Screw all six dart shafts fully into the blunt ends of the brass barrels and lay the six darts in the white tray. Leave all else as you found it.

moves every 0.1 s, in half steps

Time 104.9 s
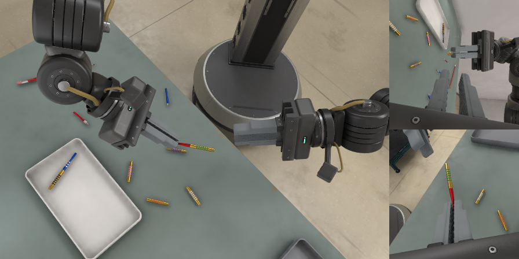C564 R507635303575561474469497405003e471586387 L534627305403525499476410535016e643592353

R432510488517572513500 L503498500540488501500
R433508487515574511500 L503500500577480501500
R435508488516574508500 L503500500600474502500
R436508490515574507500 L500500500607472501500
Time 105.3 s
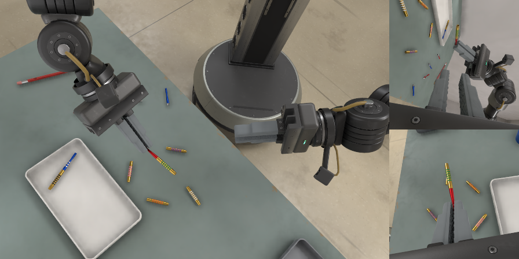C564 R494637300551570451428503430003e462590398 L535627305403525499475403493016e646593352

R436506490514574505500 L500500500607472501500
R437506491512574503500 L500500500606472502500
R434504491510574503500 L503500500606472502500
R434506491508574504500 L501498502607472501500
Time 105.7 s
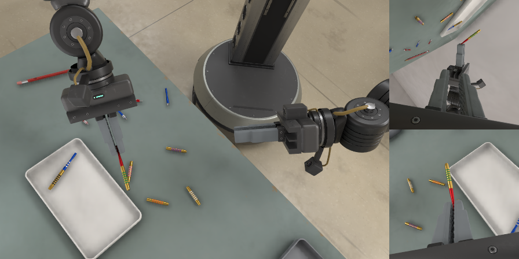C564 R481638299521576439404505473003e460591402 L535627305403525498484433427016e649597351

R430510492505576504500 L500500500607472501500e508516497
R429516495504576505500 L500500500607472501500
R430532496502574506500 L502500499607472501500
R436544497500568507500 L500498500607474501500
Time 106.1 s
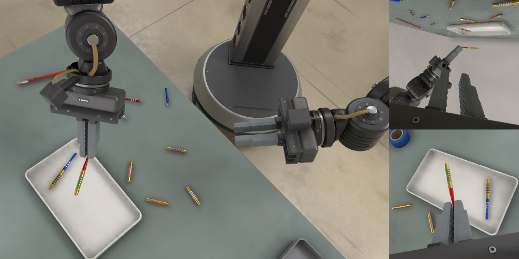C564 R467641297488578438403503523003e462591399 L535627305403525498502499400016e651600350

R457556499502550506500 L500498500604474501500
R478558501502530503500 L500500500599474500500
R496540501502512503500 L501500502567482501500
hold
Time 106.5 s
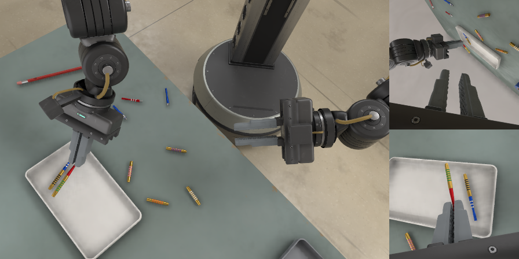C564 R462651297471578444411500546003e464594394 L535627305403525498516558420016e651605350

R503502500500500500500
R501500502
hold
hold
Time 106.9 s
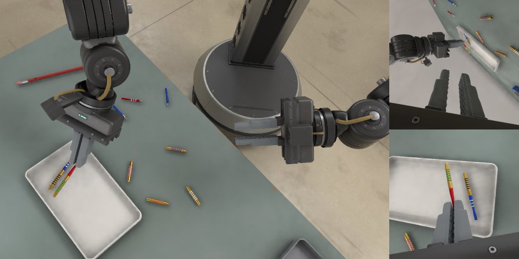C564 R462651297471578444411500546003e464594394 L535627305403525499516559421016e651605350

hold
R498500501
hold
hold
hold
